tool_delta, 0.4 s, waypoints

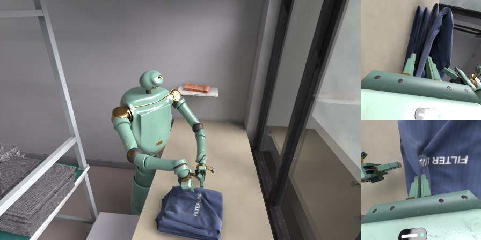R 72 927 897, 33 93 15, -9 19 -98, 5. L 144 1015 1006, -5 30 -95, -2 -95 -30, 27. Base. Camera 1877, 0 47 88, 100 -1 0

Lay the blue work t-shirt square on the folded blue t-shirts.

R500500500500500500498 L497506523500500500500 B500500500
